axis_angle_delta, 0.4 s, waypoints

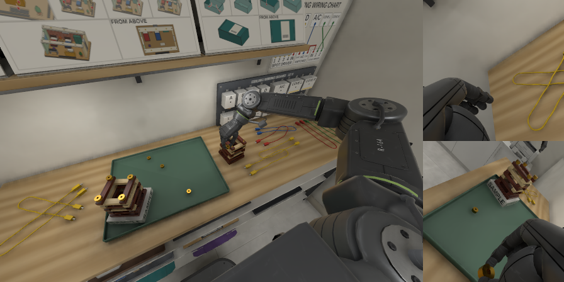R 471 -270 136, 1 0 -100, -1 100 0, 5, tips 13 27 104, 14 51 105, 5 38 53, -9 35 47, -18 35 43. L 401 520 203, 0 0 -100, -97 -26 0, 81, tips 13 10 103, 18 -89 104, 3 -90 105, -11 -90 102, -24 -88 86. Base. Head -25 44. Camera 127 -34 562, 65 -30 -69, -42 -91 0

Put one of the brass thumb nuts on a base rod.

right position: 0.8 -3.0 0.8; rotation: -0.03 0.04 1.00 6.2; gripper: 0.0; thumb: 0.2 1.1 -0.3; index: 0.1 -1.2 -0.5; middle: 0.0 0.0 0.0; ring: 0.0 0.1 -0.1; little: 0.0 0.0 0.0
left rotation: 0.47 -0.88 -0.02 0.2; thumb: 0.0 0.0 0.0
base: 0.0 0.1 0.0
